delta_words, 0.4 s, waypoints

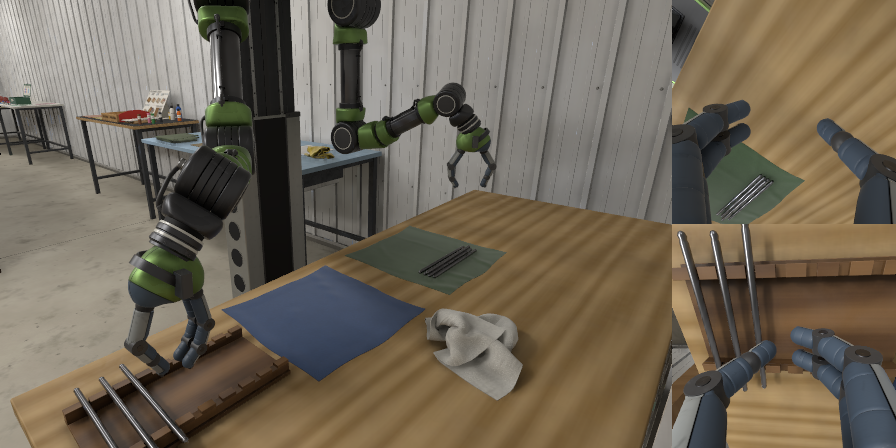R -216 349 460, -5 100 -6, 64 8 76, 13, tips 0 -16 146, 12 15 147, -12 14 147. L 375 296 1166, 0 100 0, 99 0 -15, 60, tips 0 39 146, 12 -38 147, -12 -38 147. Base. Camera 1279, 0 34 94, 100 1 0

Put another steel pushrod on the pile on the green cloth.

R left 29 down 20 near 23 tipnear 1 cw 3 tipleft 1 close 1t500501499i500499500m500500500 L right 0t500500500i500500500m500500500 B500500500
